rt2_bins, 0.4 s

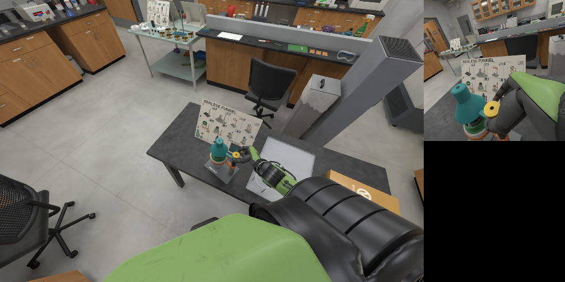R 388 -261 270, 49 53 -69, 72 -69 -1, 22, tips 15 21 124, 15 73 125, 6 43 74, -10 41 66. Base. Camera 117 -26 890, 53 -20 -83, -35 -94 0

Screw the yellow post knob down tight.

0 120 118 129 131 135 132 195 128 128 128 128 128 128 128 128 128 128 128 128 128 128 128
